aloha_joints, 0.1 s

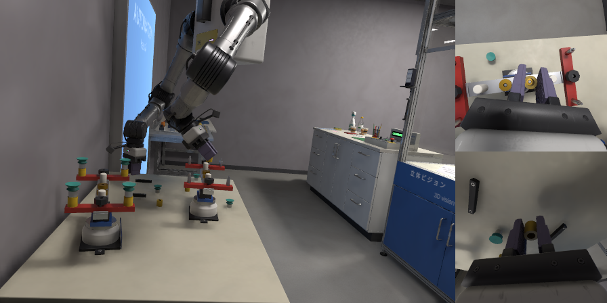R joints 14 27 -65 91 25 -73 39, 307 -128 72, 1 0 -100, 34 -94 0, 20. L joints 47 41 -113 119 71 -93 56, 132 233 222, -58 40 -71, 57 82 0, 20. Torso joints 693. Base. Camera 599 1258 439, -45 -87 -18, -89 44 10
[0.823, 0.711, -1.976, 2.077, 1.242, -1.622, 0.974, 0.21, 0.244, 0.470, -1.143, 1.580, 0.430, -1.271, 0.675, 0.21, 0.693, 0.000, 0.000, 0.000]

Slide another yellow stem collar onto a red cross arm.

[0.840, 0.850, -2.008, 2.091, 1.188, -1.588, 0.862, 0.00, 0.221, 0.443, -1.181, 1.702, 0.374, -1.382, 0.773, 0.00, 0.693, 0.000, 0.000, 0.000]
